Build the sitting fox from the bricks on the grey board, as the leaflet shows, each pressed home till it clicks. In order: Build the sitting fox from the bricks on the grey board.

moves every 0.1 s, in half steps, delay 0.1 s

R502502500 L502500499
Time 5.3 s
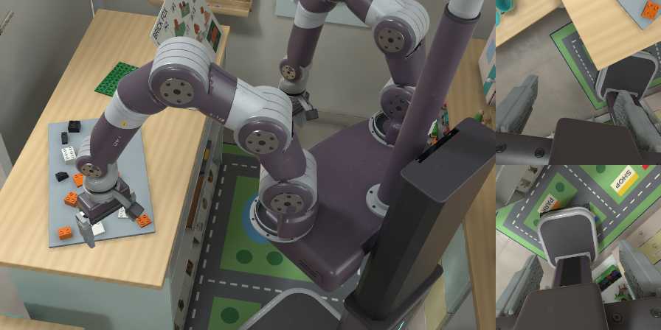C549 R545783524500600500574500568094e559659514 L445766428500600500573500568094e486653426

L501508486500504500500
L499522465500510500500
L497538439500518500500
L495548420500524502500
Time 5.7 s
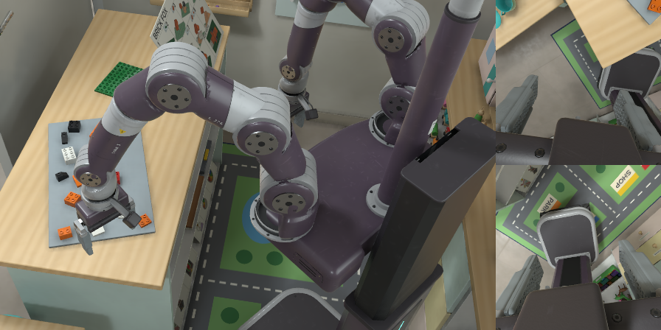C549 R545783524500600500574500568094e559659514 L444770421501600500578499563094e482655422

L494554410500528502500
L494556408500528502500
L494556408498528501500
L494556408498528501500
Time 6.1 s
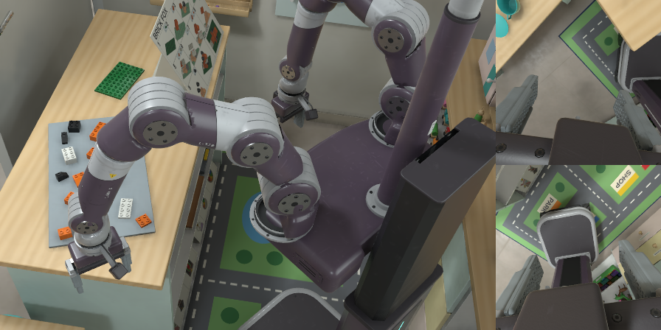C549 R544783524500600500574500568094e559659515 L442782401500600501589500546094e476664409

L496554410498528500500
L497550415498526501500
L497542429498520501500
L499530448498516501500
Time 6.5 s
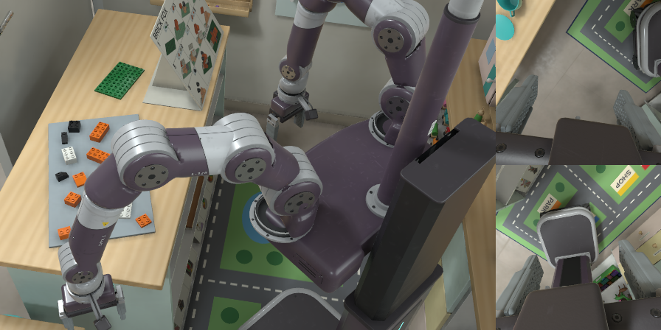C549 R544783524500600500574500568094e559659515 L441792384501600501596499528094e472675397

L500518469500510502500
L501508486
hold
hold
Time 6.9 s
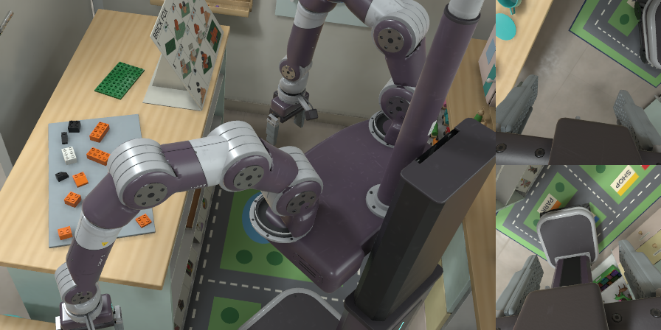C549 R545783524500600500574500568094e559659515 L441795380500600501597500524094e472677394

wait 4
L504500501
hold
hold
hold
B503499497
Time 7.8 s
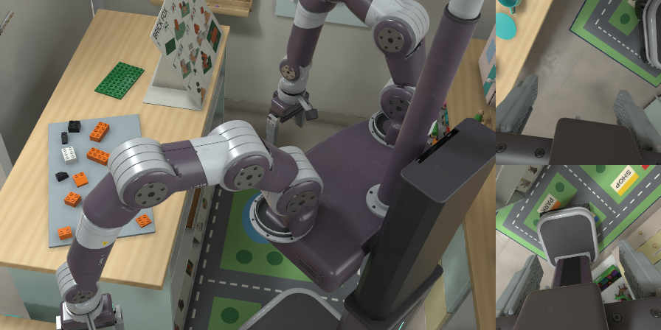C549 R545783524500600500574500568094e559659515 L441795380500600500597500524094e472677395

B510497491
B520494482
R500504506 L499502506498500500500 B530491472
L498502508 B539487463
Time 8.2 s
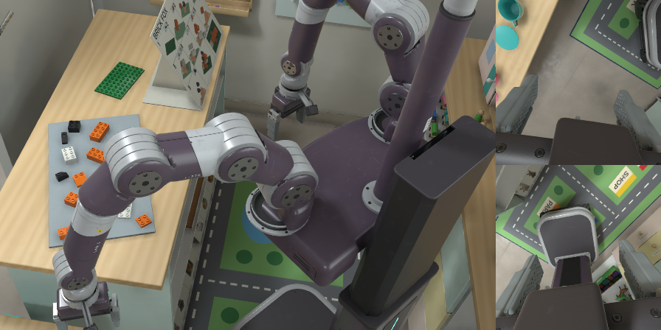C549 R546782532499600501577500564094e560659523 L435795393500600501598500519094e466677407

B547484456
B554482450
B558480445
B562479442
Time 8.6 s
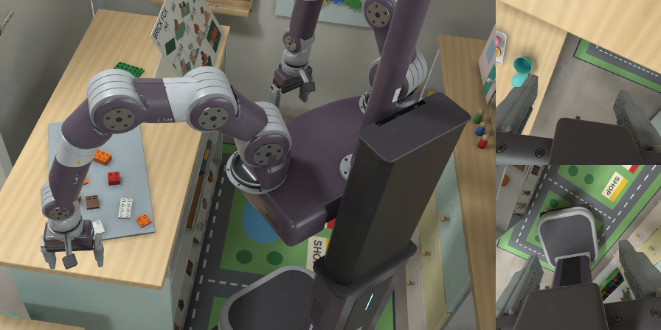C549 R550782558500600501585500552094e563659547 L420795437500600500600500505094e453677446

B564478440
B565478439
B563478440
B560479443
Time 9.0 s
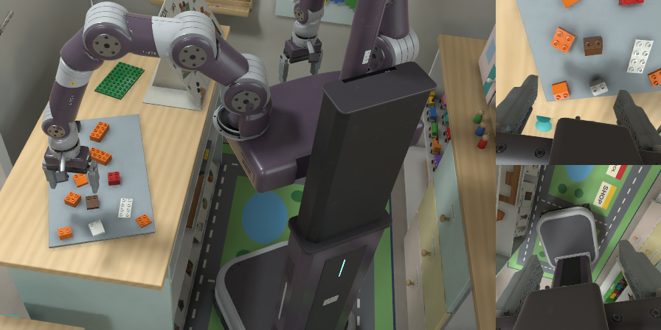C549 R560783589500600500593500536094e571659575 L411795493500600500599500487094e445677495

B556481447
B550483453
B543486460
B534489468
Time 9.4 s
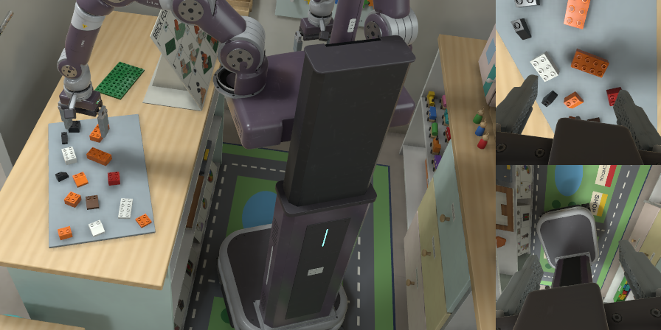C549 R573783612500600500598500522094e581659596 L411795538500600500596500473094e445677535

B525492477
B515495486
hold
hold
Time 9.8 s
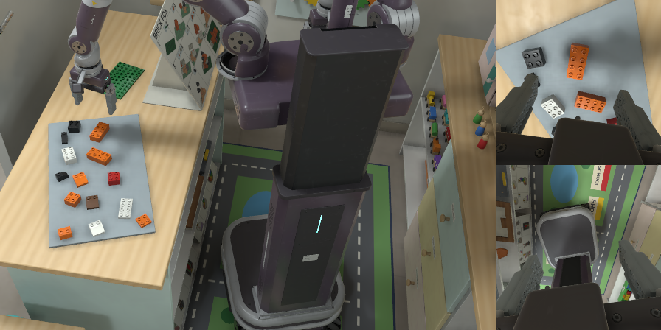C549 R578783619500600500598500518094e585659602 L413795553500600500595500468094e447677548

hold
hold
hold
hold
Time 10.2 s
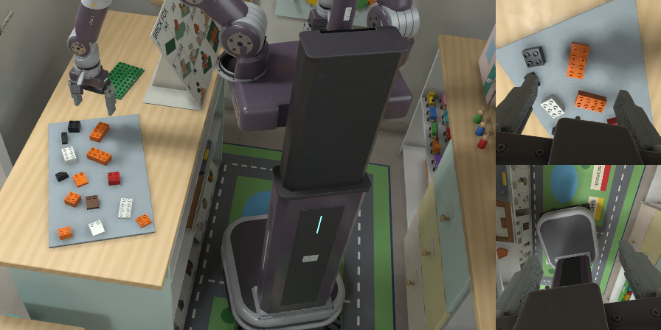C549 R577783618500600500598500518094e585659602 L412795552500600500595500468094e447677548

hold
hold
L500528498500500500460
L500556500500500500460
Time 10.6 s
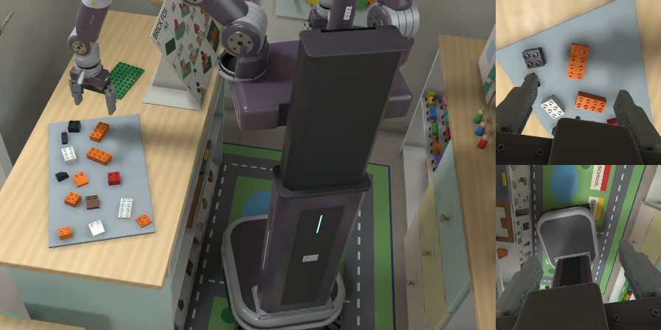C549 R577783618500600500598500518094e585659602 L412797552500600500595500468092e446679548

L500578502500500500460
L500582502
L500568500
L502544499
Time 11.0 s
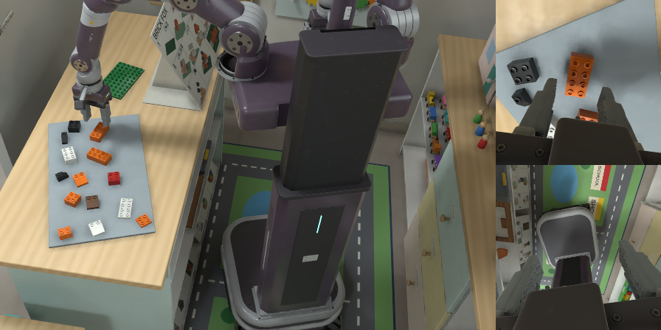C549 R577783618500600500598500518094e585659602 L412812553501600500595499468052e441692549

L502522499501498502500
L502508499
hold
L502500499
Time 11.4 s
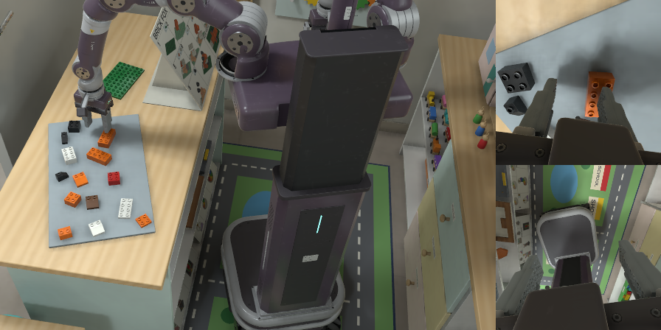C549 R577783618500600500598500518094e585659602 L412815553500600500595500469052e441695549

hold
hold
L516500487500494500500
L529500476500486500500
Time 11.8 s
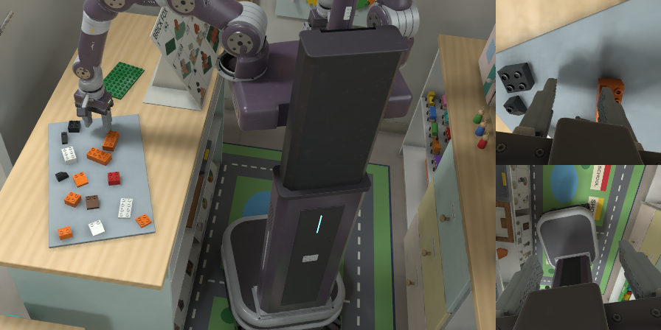C549 R577783618500600500598500518094e585659602 L413815552500600500596500471052e441694549

L537500468500480500500
L539500467500480500500
L534500471498484500500
L524502479498490500500
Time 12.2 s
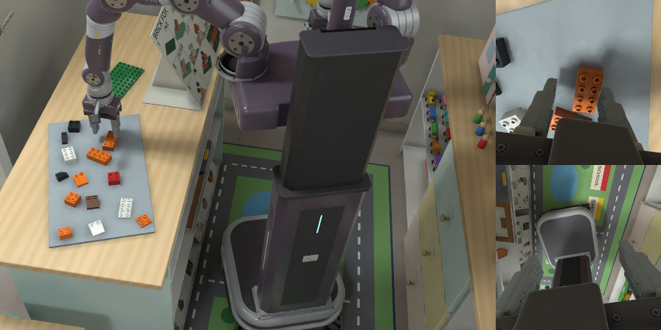C549 R577783618500600500598500518094e585659602 L420815545500600500599500484052e442692545

L513502491
hold
L502500499
hold
L502502499500500500496
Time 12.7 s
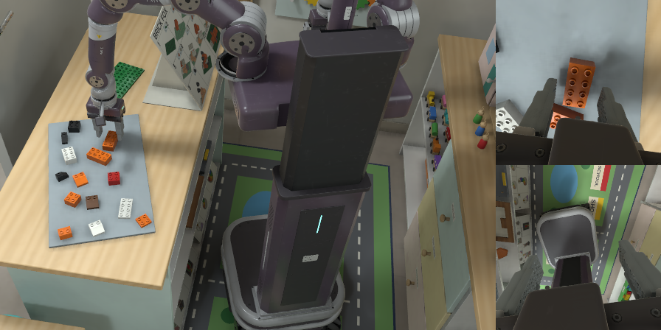C549 R577783618500600500598500518094e585659602 L422815544500600500599500486052e442691544

L502506499
L500510498
L500512498
L500512498
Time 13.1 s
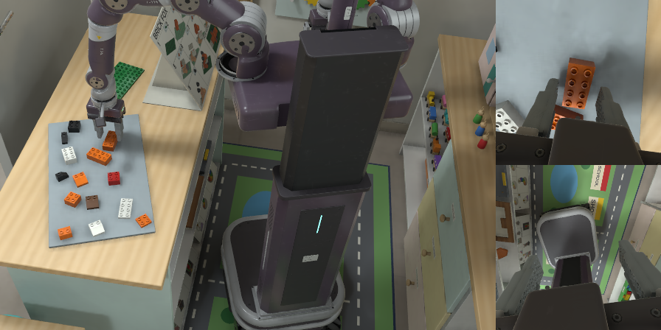C549 R577783618500600500598500518094e585659602 L422816544500600500599500486048e442693544

L502512499
L502512499
L502512500
L502512499502500500500
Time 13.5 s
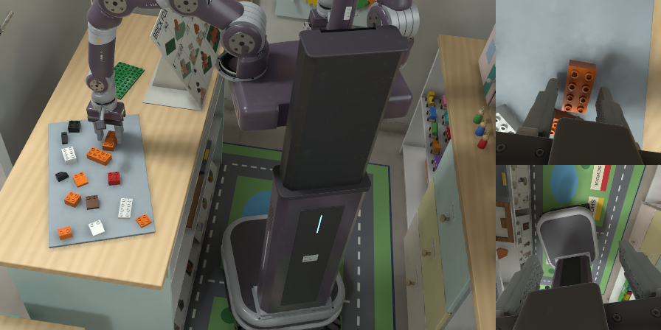C549 R577783618500600500598500518094e585659602 L422819544500600500599500486048e441695544

L500512498
L500508498
hold
hold
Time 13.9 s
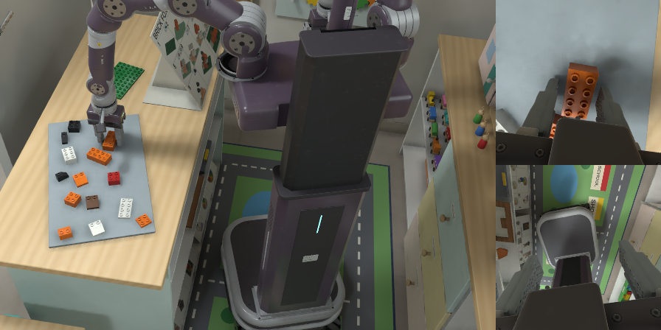C549 R577783618500600500598500518094e585659602 L421821544500600500599500486048e441697543

L502500500500500500460
L502500500500500500460
L502500499500500500467
hold
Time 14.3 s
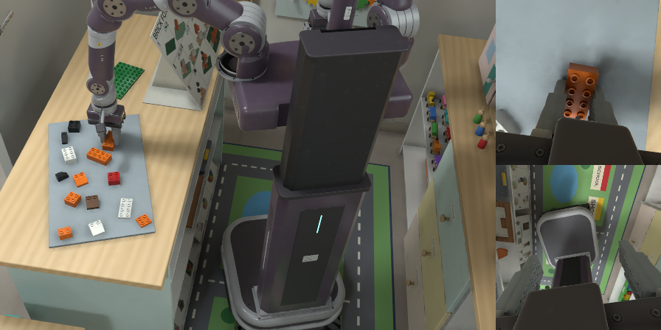C549 R577783618500600500598500518094e585659602 L422821544500600500599500486030e441697543

hold
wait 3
L502478500
L500454506500496502500
L500444533500482500500
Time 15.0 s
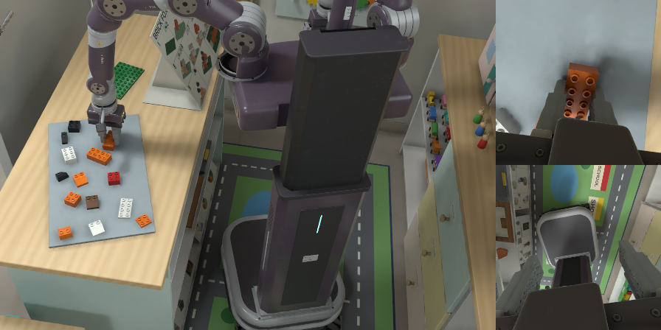C549 R577783618500600500598500518094e585659602 L421817544500600500599500486030e442692544

L501450562500466500500
L499470586500454500500
L498492598500450498500
L495504602500448498500
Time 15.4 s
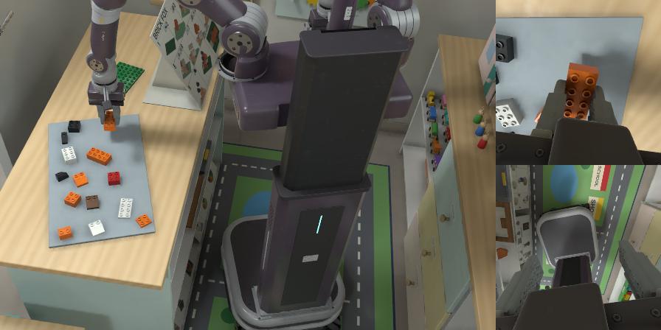C549 R578783618500600500598500518094e585659602 L421809558499600499599501513030e445687556

L495506602502448500500
L497506602502448500500
L499504603502448500500
L498504605502446500500
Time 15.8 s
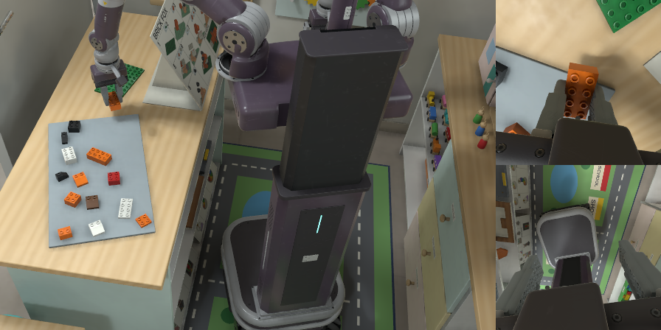C549 R577783618500600500598500518094e585659602 L419810580500600498587501549030e448690571

L498506605504446501500
L497506602504448501500
L497506600502450500500
L499508593502452500500
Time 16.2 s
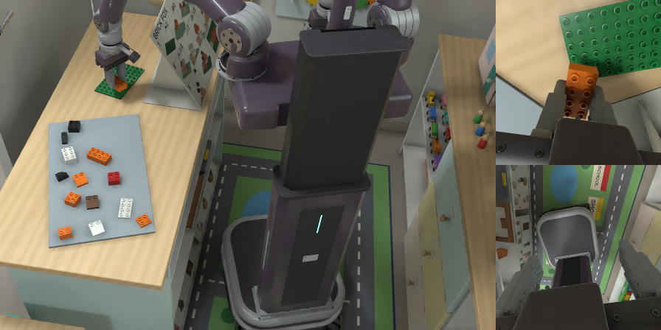C549 R577783618500600500598500518094e585659602 L418811605500600499558501581030e452697582

L499514578502458500500
L499520551502472500500
L500524525502484500500
L502516509502492500500
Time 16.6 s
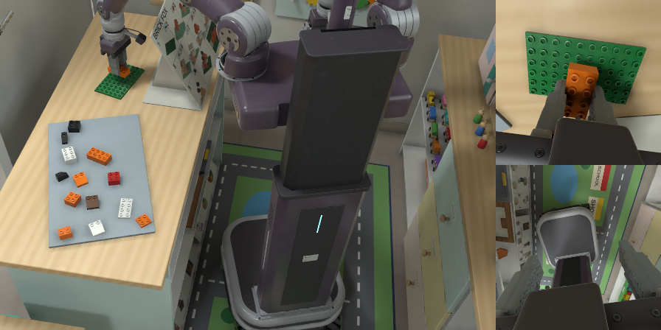C549 R577783618500600500598500518094e585659602 L418814616500600499539501592030e454705588

hold
hold
hold
L499510498
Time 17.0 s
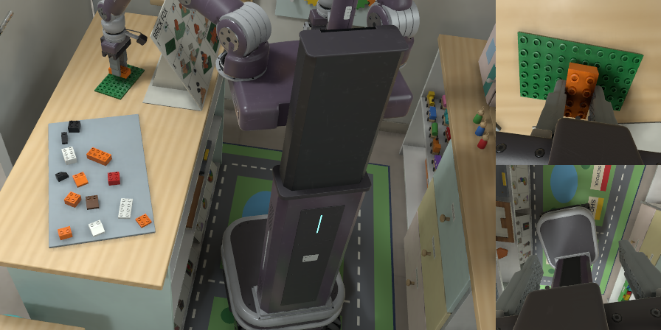C549 R577783618500600500598500518094e585659602 L418815617500600500537500593030e454706588

L497518495502498500500
L499522496
L501520496
L500516498500500502500
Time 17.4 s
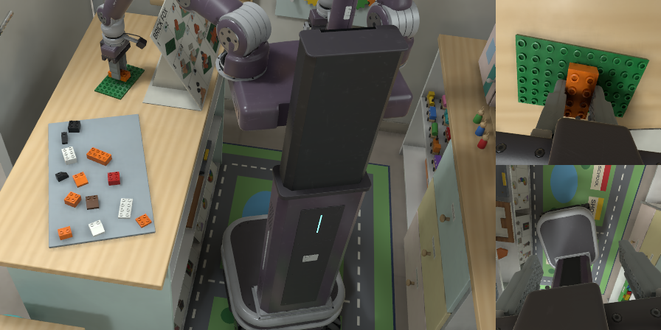C549 R577783618500600500598500518094e585659602 L417819616500600500536500593030e453710588

L502512500
hold
L502502499
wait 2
L502508499
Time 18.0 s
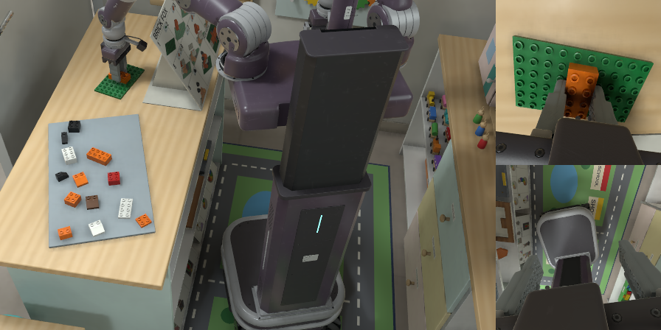C549 R577783618500600500598500518094e585659602 L417820616500600500536500593030e454711588

L502518499
L502526499
L502530499
L500530498
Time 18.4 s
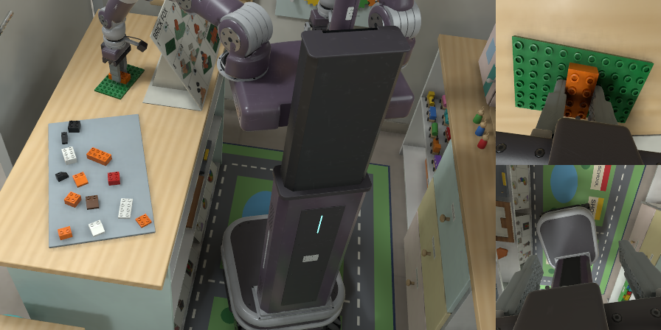C549 R578783618500600501598500518094e585659602 L417821616499600500536500593030e454713588

L500530498
hold
hold
hold
L498508500500500500510
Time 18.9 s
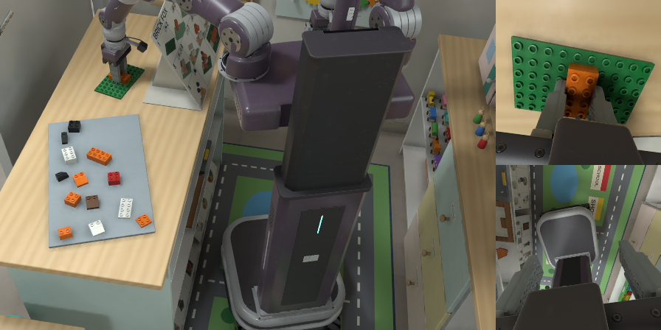C549 R578783618500600501598500518094e585659602 L417821616499600500536500593030e453713588

L500508498500500498509
L500504502
L505500497
hold
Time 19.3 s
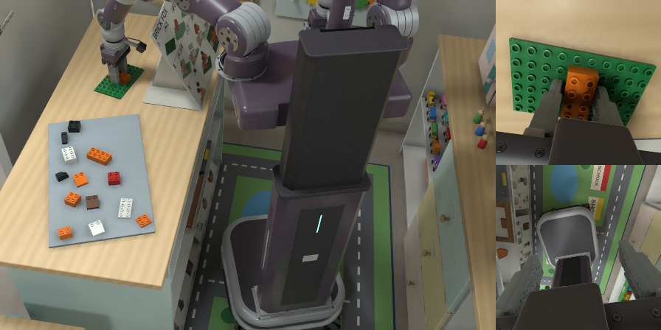C549 R577783618500600500598500518094e585659602 L417822616500600500536500593039e453713588

hold
hold
L501474496
L499448487
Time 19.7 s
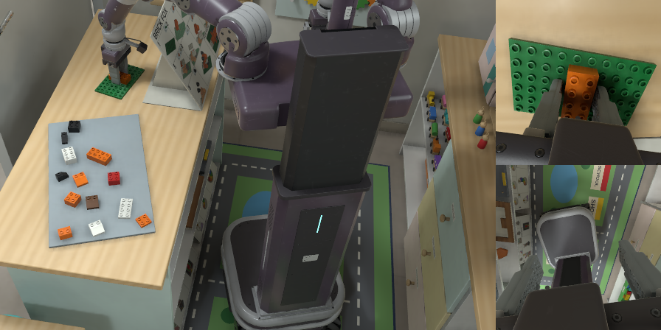C549 R577783618500600500598500518094e585659602 L417822616500600500536500593039e453711588

L497444454
L495458420498500500512
L492476399
L490492390
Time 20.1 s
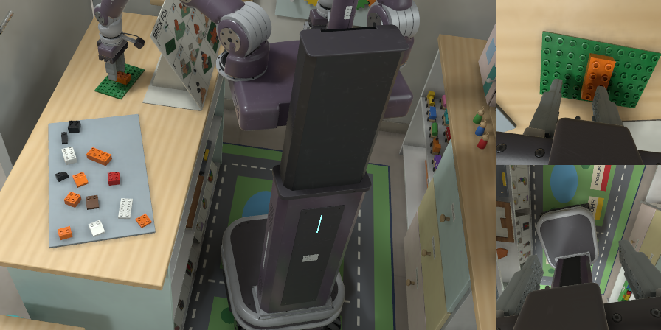C549 R577783618500600500598500518094e585659602 L416811605500600500536500593051e451698580

L489500388
L489502388500502500500
L491502388
L491502386
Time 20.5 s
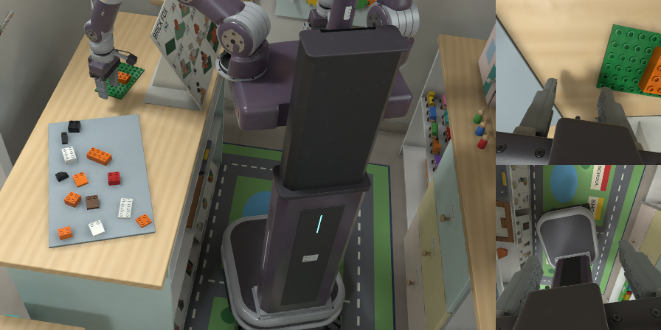C549 R577783618500600500598500518094e585659602 L413811579500600501537499593051e445693566

L491502388
L491500388
L489500388498500501500
L491502386
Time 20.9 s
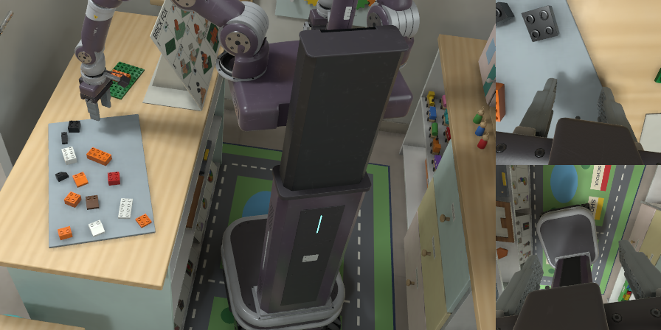C549 R577783618500600500598500518094e585659602 L411811558500600501537499593051e442691550

L491502386498502500500
L489500388
L489500388
L491502388
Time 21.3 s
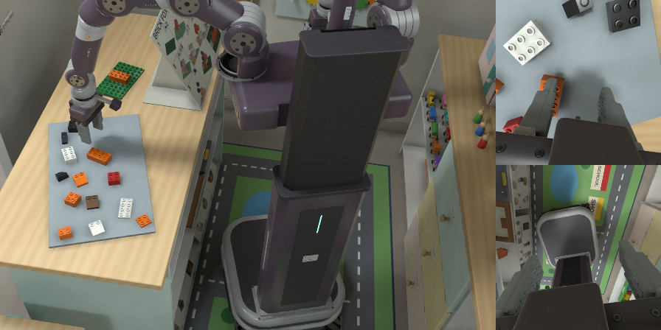C549 R577783618500600500598500518094e585659602 L409811535500600501538499592051e441692534

L491502388
L489502388498502501500
L489500388
L491502388
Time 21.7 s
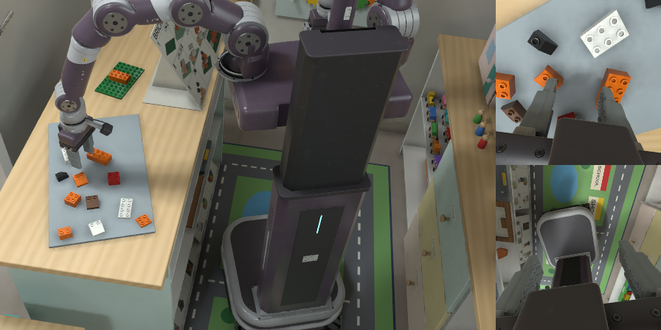C549 R577783618500600500598500518094e585659602 L407811508500600501539499592051e442695519

L491504397
L494510410
L495518439
L498524467
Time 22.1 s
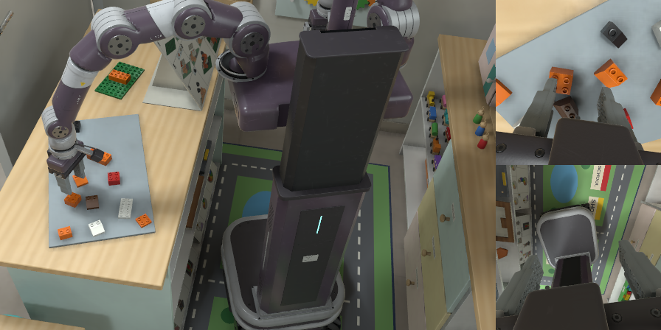C549 R577783618500600501598500518094e585659602 L405813491500600501539499592051e444701508

L501518488
L501506496
hold
hold
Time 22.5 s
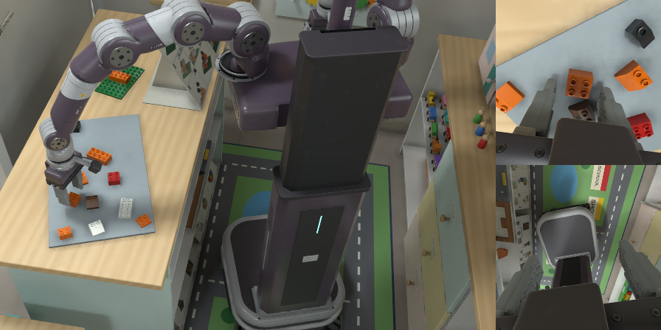C549 R577783618500600501598500518094e585659602 L405815489500600500539500592051e443703507

L502502500500500500496
L502506500
L502510500
L504512501
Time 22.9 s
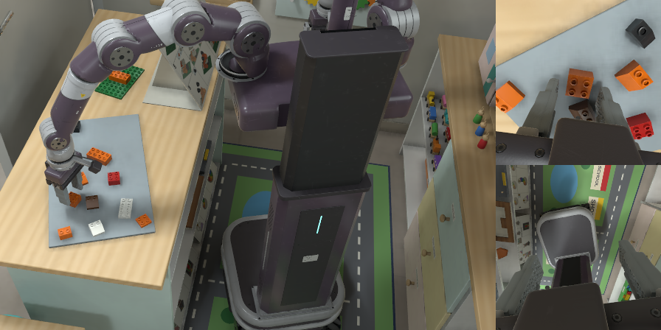C549 R577783618500600501598500518094e585659602 L405816488500600500539500592047e443704507

L504512501
L504512499
L502512499
L502512500
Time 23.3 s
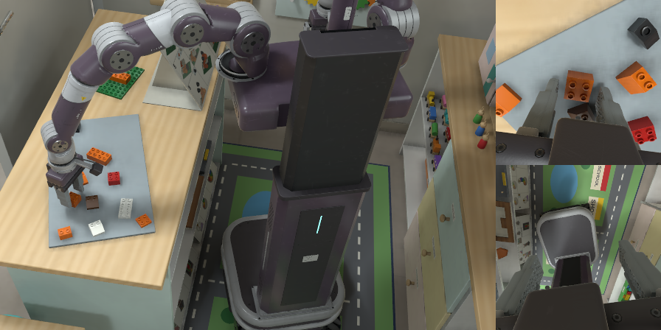C549 R577783618500600501598500518094e585659602 L406818488500600500539500592047e443706507

L502514500
L504512501
hold
L502502500
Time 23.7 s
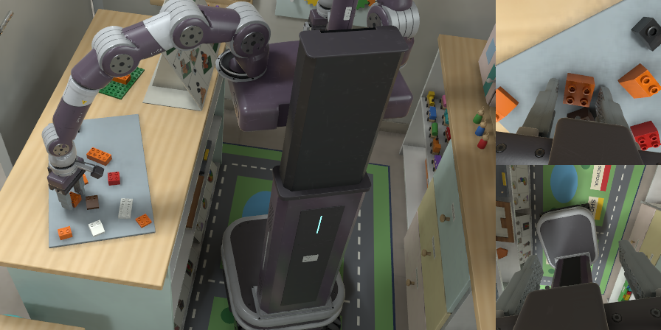C549 R577783618500600501598500518094e585659602 L406821489500600500539500592047e443708507

hold
L502502500500498500460
L500502500500498500460
L500500500500500500465
hold
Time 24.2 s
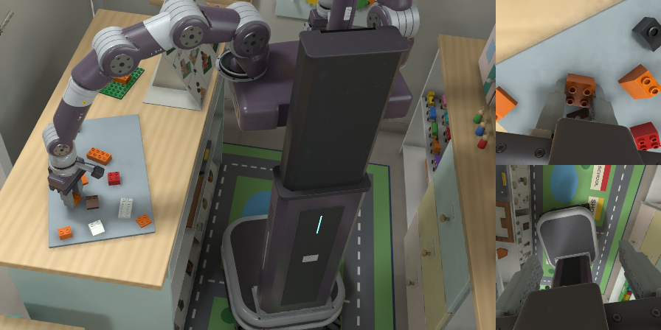C549 R577783618500600501598500518094e585659602 L406821489500600500538500592030e443708507

hold
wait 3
L502474500
L504448509500502500500
L507442539500514500500
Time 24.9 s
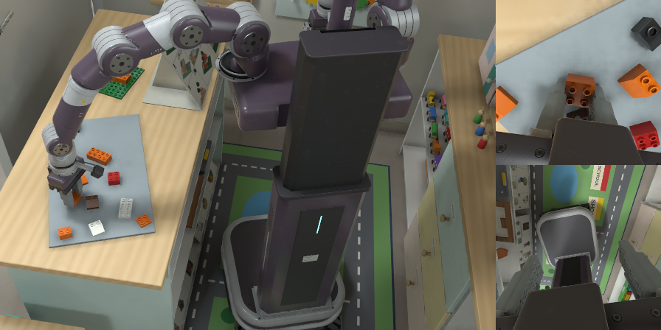C549 R577783618500600501598500518094e585659602 L405817489500600500539500592030e444702507

L509452570500528498500
L508472591500536498500
L508492601500538498500
L511502604500538498500
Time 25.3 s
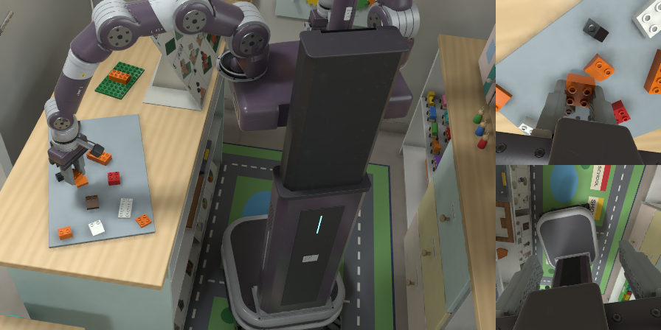C549 R578783618500600501598500518094e585659602 L407808504500600499556501583030e443693518

L511502604502538500500
L511502604502538500500
L510502606502540500500
L510504606502540499500
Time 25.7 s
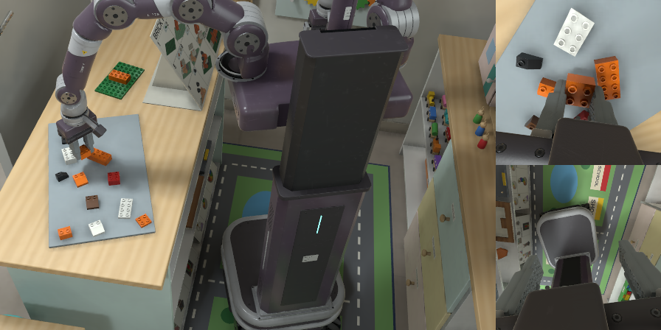C549 R577783618500600501598500518094e585659602 L408809526500600499577501564030e441690533

L511504604502538499500
L509502603500538500500
L509502603502538500500
L511502604502538500500
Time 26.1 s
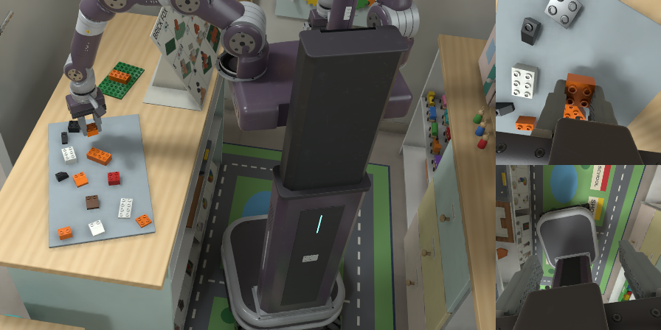C549 R577783618500600501598500518094e585659602 L409809548500600499592500539030e442690548

L511502604502538500500
L509502603502538500500
L511502604502538500500
L511502604502540500500
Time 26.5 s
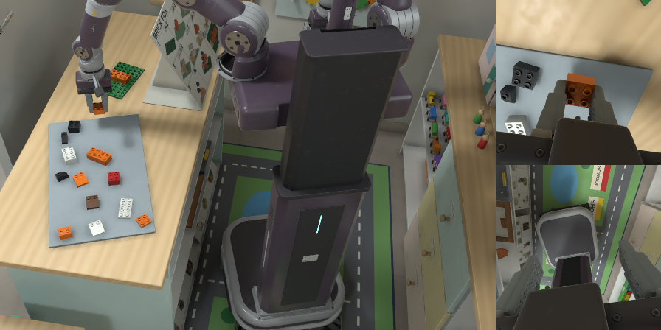C549 R577783618500600500598500518094e585659602 L411809573500600499600500509030e445692563

L511502604502540499500
L509502603502538499500
L510504601502538500500
L509506595502536500500
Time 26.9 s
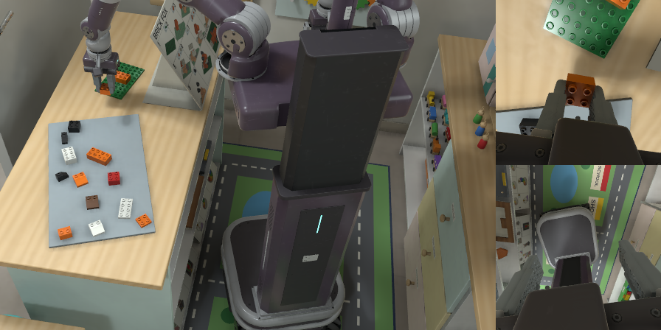C549 R577783618500600500598500518094e585659602 L412809592500600499599500484030e449696576

L510510583502532500500
L507518555502522500500
L503524530502514500500
L501516511
